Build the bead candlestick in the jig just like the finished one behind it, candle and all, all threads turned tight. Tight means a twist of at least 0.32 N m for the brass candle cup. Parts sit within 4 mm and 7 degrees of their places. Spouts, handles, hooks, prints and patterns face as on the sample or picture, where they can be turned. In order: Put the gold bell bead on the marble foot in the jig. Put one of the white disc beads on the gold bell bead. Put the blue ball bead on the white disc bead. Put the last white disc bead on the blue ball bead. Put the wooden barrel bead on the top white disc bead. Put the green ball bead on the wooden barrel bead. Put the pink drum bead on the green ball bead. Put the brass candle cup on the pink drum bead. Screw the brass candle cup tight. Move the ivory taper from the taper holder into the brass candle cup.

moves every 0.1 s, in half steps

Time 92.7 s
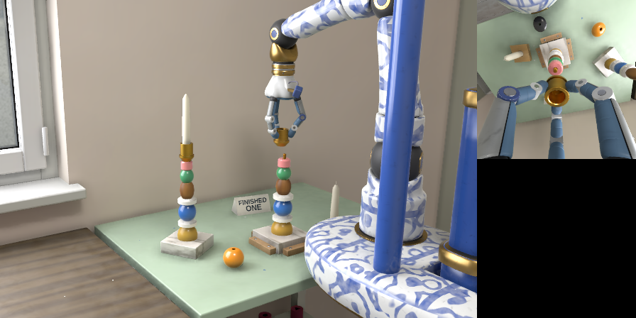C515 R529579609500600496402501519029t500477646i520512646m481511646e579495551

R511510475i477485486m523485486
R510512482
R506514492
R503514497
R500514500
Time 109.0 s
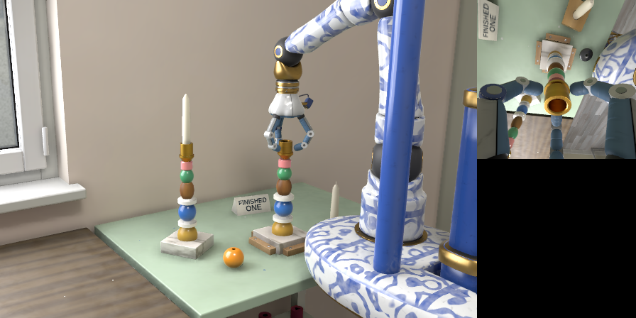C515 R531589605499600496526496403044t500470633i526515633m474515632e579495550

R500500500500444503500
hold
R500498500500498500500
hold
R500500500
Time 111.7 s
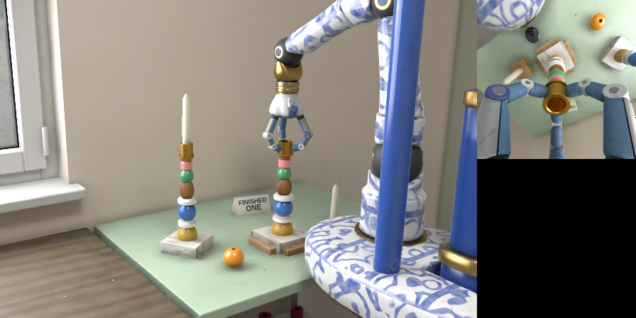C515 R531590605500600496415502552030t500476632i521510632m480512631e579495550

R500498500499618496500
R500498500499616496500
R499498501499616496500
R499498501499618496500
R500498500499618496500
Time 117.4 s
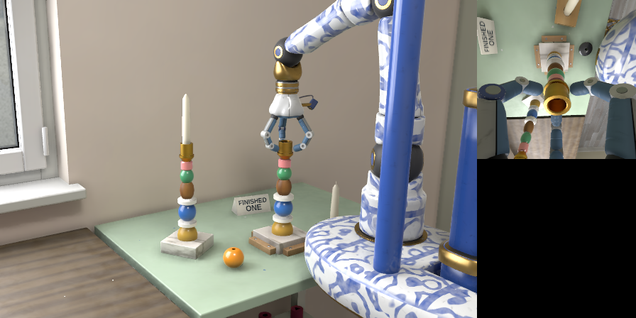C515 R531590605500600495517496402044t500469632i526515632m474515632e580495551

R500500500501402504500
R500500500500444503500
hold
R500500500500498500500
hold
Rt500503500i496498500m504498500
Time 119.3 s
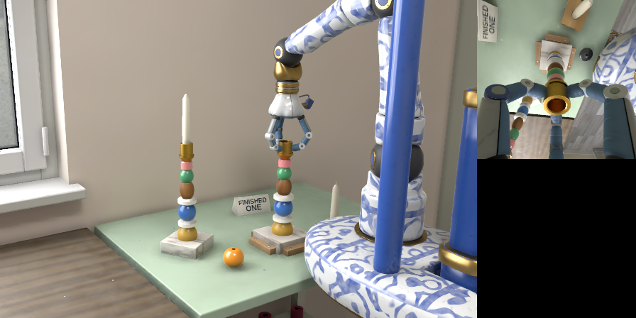C515 R531590605500600496514496401031t500476632i521512632m480511632e580495551

R500500500499618496500t500509495i486492491m514493491
R500498500500618494500t500510495i485491490m514492491
R500498500500616494500
R500498500499616496500
R501498499499616496500
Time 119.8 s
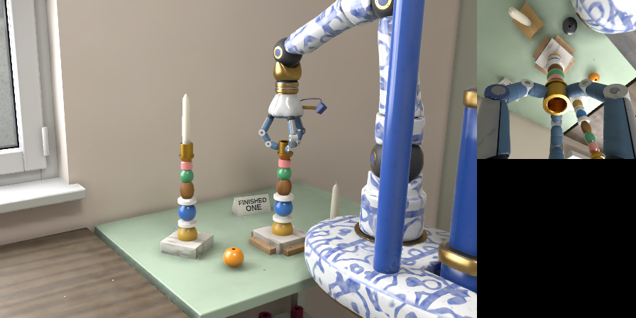C515 R531590605500600496427497432030t500476632i521511632m481511631e580495551

R501498499499618496500
R501498499499618496500
R500498500499616496500
R500498500499616496500
R500498497499618496500
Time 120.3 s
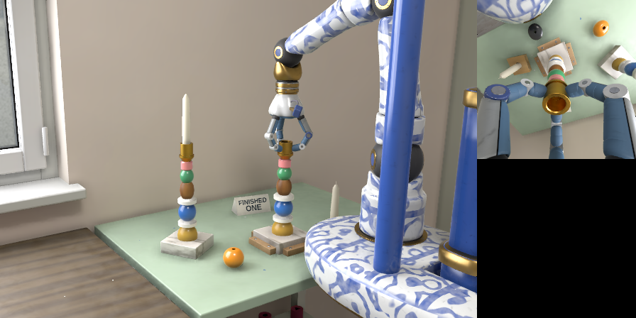C515 R531590605500600496409502541030t500476632i521511632m481511631e580495551

R500498497500618494500
R499500499500616494500
R499498499500616497500
R499498499500618497500
R499498499499618496500
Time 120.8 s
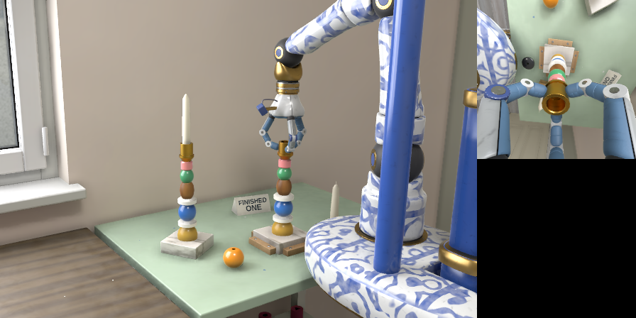C515 R531590605500600496492504600030t500476632i521511632m481511631e580495551

R499498499499616496500
R499500499499616496500
R499500499500618494500
R497498500500618494500
R497500500500616497500t500511493i485492491m513492491
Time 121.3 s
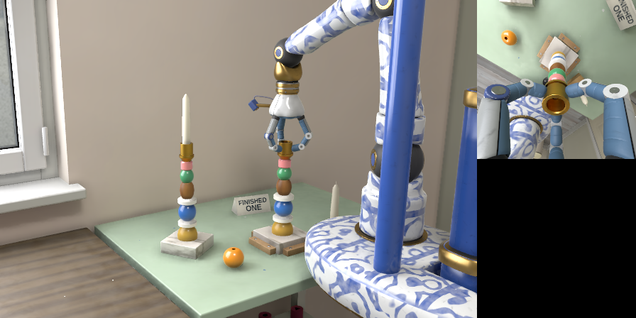C515 R531590605500600496577503564030t500476632i521511631m480511632e580495551

R497500500500616497500
R499500501499616496500
R499500501499616496500
R500498500499618496500
R500498500499600496500
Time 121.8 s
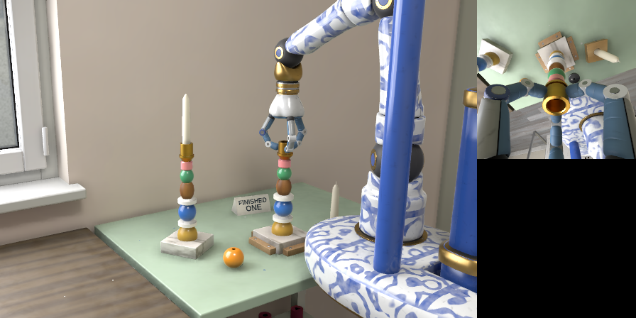C515 R531590605499600496589499455030t500476632i520511632m480511632e580495551

R500500500500556497500
hold
R500498500
R500498500497500500500
hold
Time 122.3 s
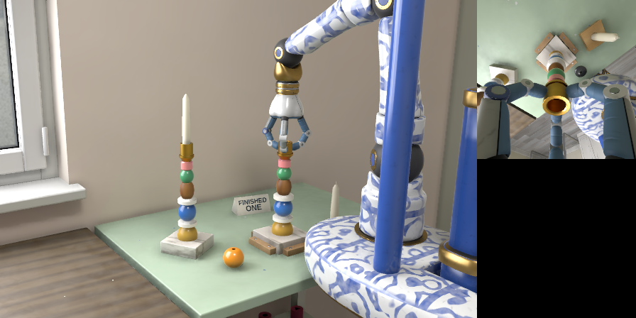C515 R531590605500600496575498434030t500476631i520512632m480511632e580495551

hold
R500498500500500500500
Rt500509495i488493493m512493493
Rt500504498i495497497m505497497
Rt500499500i500500501m500500501
Ri501500500m499500500
Rt500498500i501501500m499501500
Rt500498499i501501499m498501499
Rt500495500i503502499m496502499
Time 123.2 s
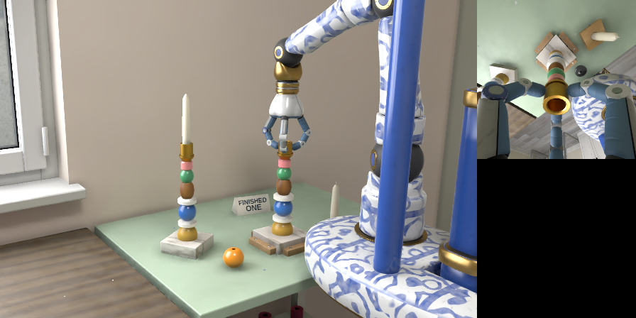C515 R531590605500600496575497434035t500474632i522513632m478512633e580495551

Ri504502500m495503500
Rt500497501
hold
R500500500500496500500
R500500500500462500500
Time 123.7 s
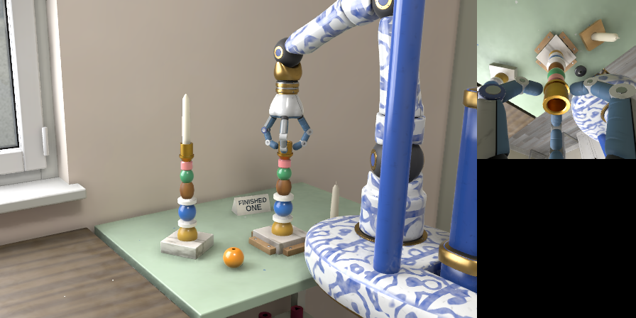C515 R531590605500600495578497437045t500469632i526515632m473515633e580495551

R500500500500420503500
R500500500500394506500
R500500500500388506500
R500500500501386504500
R500500500501386504500
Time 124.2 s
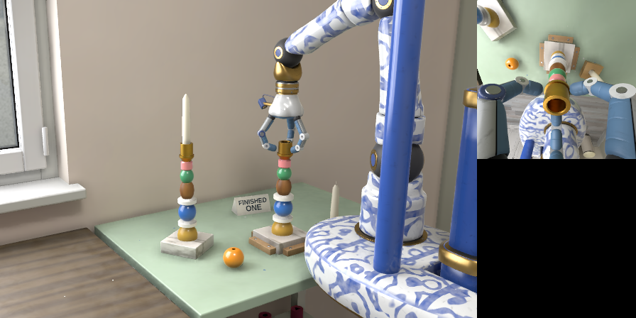C515 R531590605500600496598501518045t500469632i526515632m473515633e580495551

R501500501500388503500
R501500501500386503500
R499500501500386506500
R499498499500386506500
R500498500500388503500
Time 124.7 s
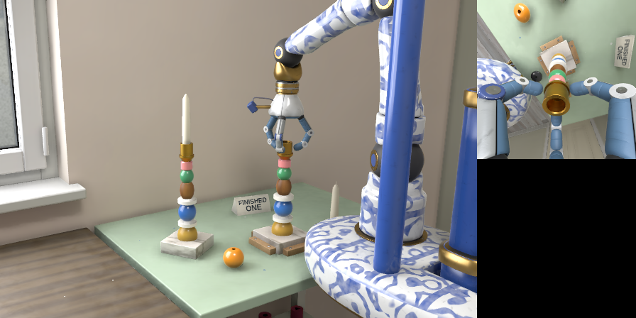C515 R531590605500600496525504597045t500469632i526515632m473515633e580495551

R501500501500388503500
R500500500499386504500
R500500500500386506500
R500500500501388504500
R500500500501388504500
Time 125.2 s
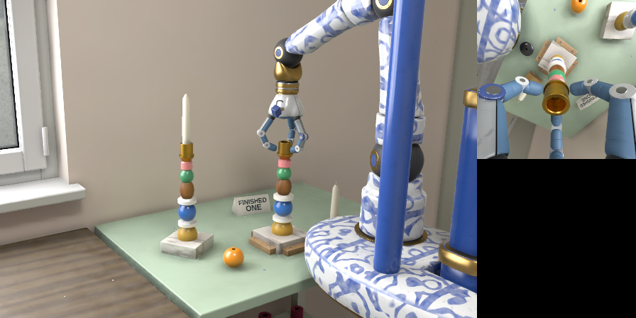C515 R531590605500600496430503571045t500469632i526515632m473515633e580495551

R500500500500386503500
R500500500500386503500
R500500500499386504500
R500498500499386504500
R500498500501386504500
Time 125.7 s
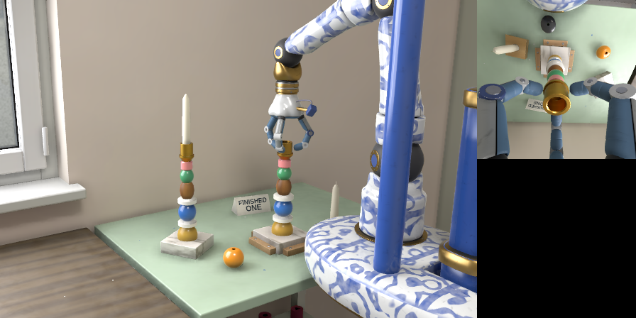C515 R531590605500600495403499476045t500469632i526515632m473515633e580495552

R500500500501388504500
R500500500501388504500
R500500503500386503500
R500500500500386503500
R500500500500386506500
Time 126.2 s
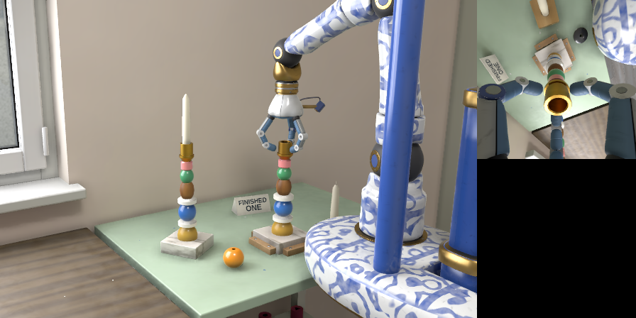C515 R531590605500600496471496404045t500469632i526515632m473515633e580495552

R500498500500388506500
R500498500501390504500
R500500500500424503500
R500500500500468500500
R500500500500494500500
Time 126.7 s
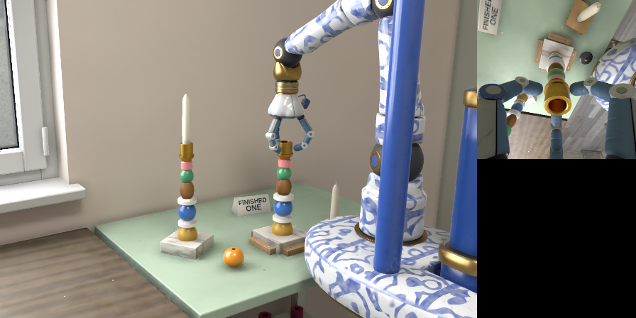C515 R531590605500600496535496406045t500469632i526515632m473515633e580495552

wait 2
Ri499500500m501499500
Rt500503500i496498500m504498500
hold
Rt500504500i496498500m504498500
Rt500505500i496498500m504498500
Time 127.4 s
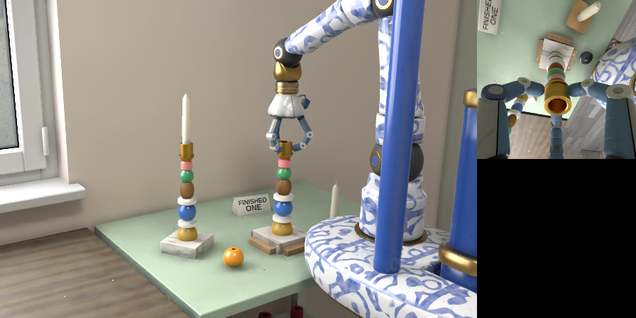C515 R531590605500600496535496406037t500472632i523513632m477513633e580495552

Ri500500501m504498500
Rt500504500i501500500m502499500
Rt500499500i498499499m502499499
Rt500503497i491495495m508495495
Rt500507495i486492492m512493492
R500500500500502500500t500506497i490494494m510494494
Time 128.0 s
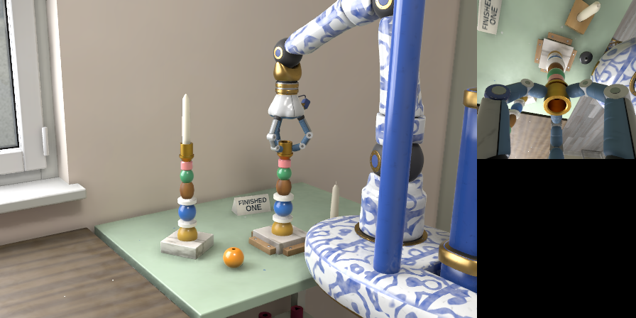C515 R531590605500600496535496406031t500476631i521512632m480512632e580495552

R499498501500540500500t500506497i489494494m511494494
R499498501500586497500
R500498503500614494500t500508496i487494493m512493493
R500498500500620494500t500509495i485493491m513492491
R500498500499622496500t500510495i484492490m514491491
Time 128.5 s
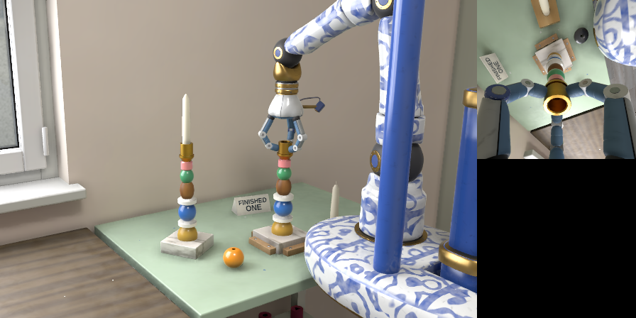C515 R531590605500600496453497412030t500476632i521511632m481512632e580495552

R500500500499622496500
R500500500499622496500
R500498500499622496500
R500500500499622496500
R500500500500622494500
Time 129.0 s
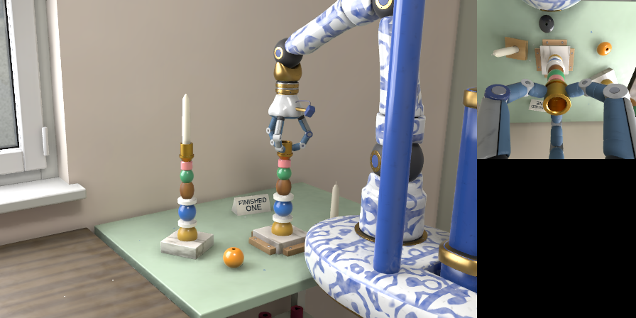C515 R531590605500600496400500503030t500476632i521511632m481511631e580495552

R500500500500622494500
R499500499499622496500
R499498499499624496500
R499498499499622496500
R499500499499622496500
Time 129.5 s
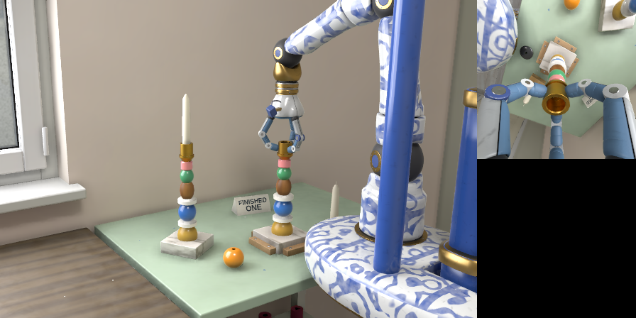C515 R531590605500600496458504591030t500476632i520510632m480511632e580495552

R499500499500622497500
R499500499499622496500
R499500499499622496500
R499500499499622496500
R499500499500622497500
